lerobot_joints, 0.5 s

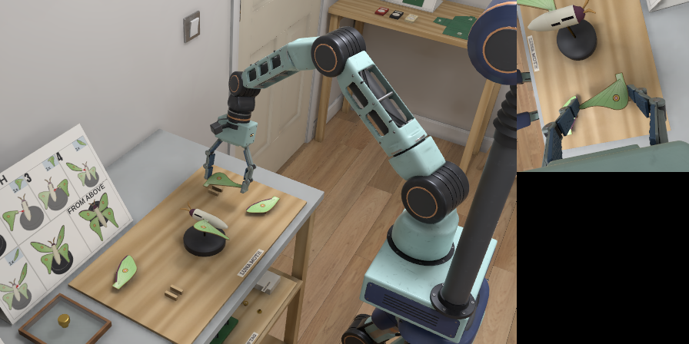R joints 14 49 -2 82 22 56 59, 589 -70 885, 0 30 -95, 100 3 1, 105. Torso joints 369. Base. Camera -106 1053 1920, 37 -70 -60, -86 -50 5
{"j1.pos": 14.1, "j2.pos": 48.8, "j3.pos": -2.0, "j4.pos": 82.1, "j5.pos": 22.1, "j6.pos": 56.1, "j7.pos": 59.0, "grip.pos": 76, "t1.pos": 369.4, "forward.pos": 0.0, "left.pos": 0.0, "turn_left.pos": 0.0}

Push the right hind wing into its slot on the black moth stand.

{"j1.pos": -8.8, "j2.pos": 30.4, "j3.pos": -11.2, "j4.pos": 105.9, "j5.pos": 9.4, "j6.pos": 44.5, "j7.pos": 80.0, "grip.pos": 66, "t1.pos": 369.3, "forward.pos": -0.1, "left.pos": 0.0, "turn_left.pos": 0.0}
